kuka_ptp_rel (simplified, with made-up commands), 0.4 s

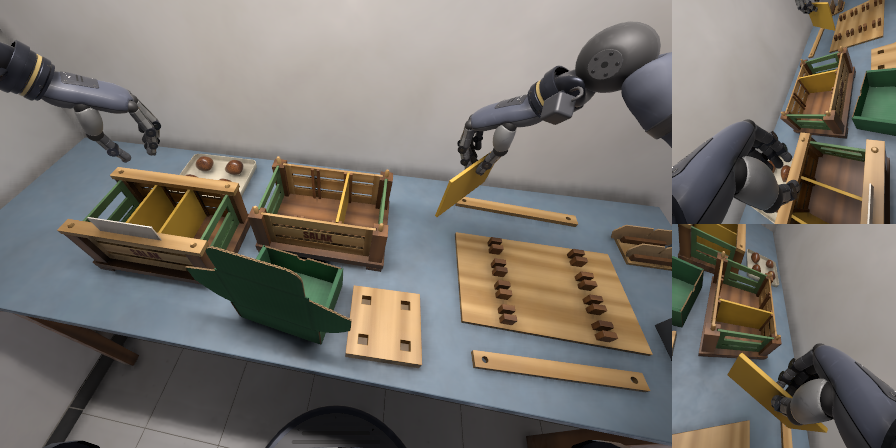R joints 81 60 -69 100 93 -72 -9, 543 -257 248, -7 -6 -100, 68 73 -9, 2, tips 16 39 125, 21 57 124, 4 54 122, -12 65 122, -28 68 110. L joints 72 65 -52 90 103 -81 -34, 540 340 286, 0 0 -100, -54 84 0, 24, tips 15 -27 124, 21 -67 126, 4 -66 125, -12 -67 122, -27 -69 109. Torso joints 681. Base. Head 0 52. Camera 125 -1 606, 62 0 -78, 0 -100 0

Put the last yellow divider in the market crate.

R: PTP_REL {A1 3.89, A2 -14.50, A3 -1.69, A4 -6.76, A5 2.63, A6 -2.68, A7 -4.02}
R: GRIP(0.0)
L: PTP_REL {A1 0.29, A2 0.02, A3 0.08, A4 0.18, A5 0.02, A6 -0.25, A7 0.28}
L: GRIP(24.1)
SET_torso({t1 -2.1})
